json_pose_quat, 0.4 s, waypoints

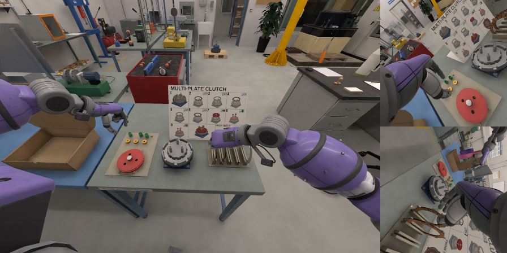R 417 -15 1018, 49 10 -87, -21 98 0, 14, tips 13 23 124, 23 53 124, 6 52 125, -10 43 55. L 369 381 1073, 0 0 -100, -98 22 0, 22, tips 15 -21 125, 15 -72 126, 6 -43 74, -10 -40 66. Base. Head 14 45. Camera 83 19 1437, 69 17 -70, 24 -97 0
{"right": {"position": [0.417, -0.015, 1.018], "rotation": [0.257, -0.103, 0.961, 0.025], "gripper": 0.014, "thumb": [0.013, 0.023, 0.124], "index": [0.023, 0.053, 0.124], "middle": [0.006, 0.052, 0.125], "ring": [-0.010, 0.043, 0.055]}, "left": {"position": [0.369, 0.381, 1.073], "rotation": [0.000, 0.624, -0.781, -0.003], "gripper": 0.022, "thumb": [0.015, -0.021, 0.125], "index": [0.015, -0.072, 0.126], "middle": [0.006, -0.043, 0.074], "ring": [-0.010, -0.040, 0.066]}, "base": [0.000, 0.000, 0.000], "head": [0.240, 0.779]}

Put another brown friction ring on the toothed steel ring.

{"right": {"position": [0.418, -0.016, 1.016], "rotation": [0.259, -0.102, 0.960, 0.024], "gripper": 0.013, "thumb": [0.013, 0.024, 0.124], "middle": [0.006, 0.053, 0.125], "ring": [-0.010, 0.043, 0.056]}, "left": {"position": [0.369, 0.381, 1.072], "gripper": 0.021, "thumb": [0.015, -0.021, 0.124], "index": [0.016, -0.073, 0.125]}, "base": [-0.001, 0.000, 0.000]}
